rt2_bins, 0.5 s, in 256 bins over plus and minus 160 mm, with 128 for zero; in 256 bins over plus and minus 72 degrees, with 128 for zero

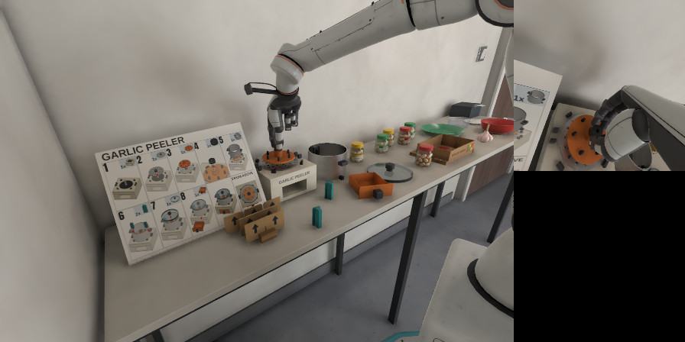R 709 -58 174, 1 1 -100, 74 -67 0, 19, tips 21 46 176, 34 87 178, 8 87 178, -15 61 79, -31 59 72. Base. Camera 172 574 463, 65 -63 -42, -72 -69 -8

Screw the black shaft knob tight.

0 129 129 127 128 128 49 246 128 128 128 128 128 128 128 128 128 128 128 128 128 128 128 128 128 128
